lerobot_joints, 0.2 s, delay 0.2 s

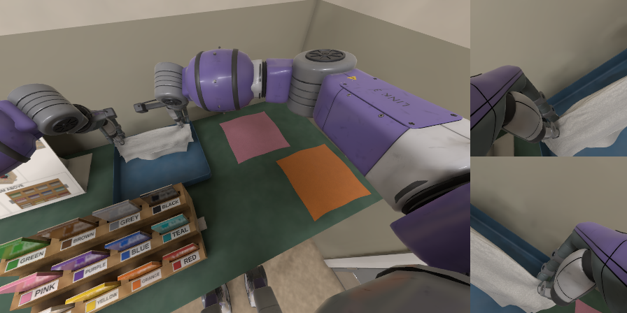R joints 104 12 -93 82 -133 68 -110, 590 61 160, 2 0 -100, 99 16 2, 0, tips 15 36 123, 22 49 125, 4 47 125, -12 47 122. L joints 97 58 -85 105 47 -66 65, 561 250 161, 1 0 -100, -99 -15 -1, 0, tips 14 -37 126, 21 -53 126, 4 -51 126, -12 -47 122. Torso joints 465. Base. Head -15 55. Camera 140 -19 541, 56 -15 -82, -26 -97 0
{"right_j1.pos": 103.8, "right_j2.pos": 12.0, "right_j3.pos": -93.2, "right_j4.pos": 81.7, "right_j5.pos": -133.0, "right_j6.pos": 68.1, "right_j7.pos": -109.7, "right_grip.pos": 0, "right_thumb_x.pos": 15.2, "right_thumb_y.pos": 36.4, "right_thumb_z.pos": 123.3, "right_index_x.pos": 22.0, "right_index_y.pos": 48.6, "right_index_z.pos": 125.1, "right_middle_x.pos": 3.7, "right_middle_y.pos": 46.8, "right_middle_z.pos": 124.6, "right_ring_x.pos": -12.5, "right_ring_y.pos": 47.2, "right_ring_z.pos": 121.7, "left_j1.pos": 97.4, "left_j2.pos": 57.7, "left_j3.pos": -85.2, "left_j4.pos": 105.0, "left_j5.pos": 47.0, "left_j6.pos": -65.8, "left_j7.pos": 65.3, "left_grip.pos": 0, "left_thumb_x.pos": 14.3, "left_thumb_y.pos": -37.4, "left_thumb_z.pos": 125.5, "left_index_x.pos": 21.4, "left_index_y.pos": -53.0, "left_index_z.pos": 126.3, "left_middle_x.pos": 4.0, "left_middle_y.pos": -51.4, "left_middle_z.pos": 126.1, "left_ring_x.pos": -12.5, "left_ring_y.pos": -47.3, "left_ring_z.pos": 121.8, "t1.pos": 464.6, "forward.pos": 0.0, "left.pos": 0.0, "turn_left.pos": 0.0, "pan.pos": -15.0, "tilt.pos": 54.9}

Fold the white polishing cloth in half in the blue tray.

{"right_j1.pos": 104.4, "right_j2.pos": 13.7, "right_j3.pos": -92.7, "right_j4.pos": 78.8, "right_j5.pos": -131.0, "right_j6.pos": 65.6, "right_j7.pos": -113.9, "right_grip.pos": 0, "right_thumb_x.pos": 16.5, "right_thumb_y.pos": 47.8, "right_thumb_z.pos": 119.4, "right_index_x.pos": 19.6, "right_index_y.pos": 40.1, "right_index_z.pos": 120.9, "right_middle_x.pos": 4.4, "right_middle_y.pos": 44.0, "right_middle_z.pos": 123.4, "right_ring_x.pos": -12.4, "right_ring_y.pos": 47.7, "right_ring_z.pos": 121.7, "left_j1.pos": 98.1, "left_j2.pos": 52.5, "left_j3.pos": -84.5, "left_j4.pos": 100.5, "left_j5.pos": 47.4, "left_j6.pos": -67.2, "left_j7.pos": 64.9, "left_grip.pos": 0, "left_thumb_x.pos": 16.4, "left_thumb_y.pos": -57.3, "left_thumb_z.pos": 118.6, "left_index_x.pos": 20.2, "left_index_y.pos": -41.8, "left_index_z.pos": 122.1, "left_middle_x.pos": 4.8, "left_middle_y.pos": -44.5, "left_middle_z.pos": 123.1, "left_ring_x.pos": -12.8, "left_ring_y.pos": -47.4, "left_ring_z.pos": 121.9, "t1.pos": 464.6, "forward.pos": 0.0, "left.pos": 0.0, "turn_left.pos": 0.0, "pan.pos": -14.9, "tilt.pos": 54.9}
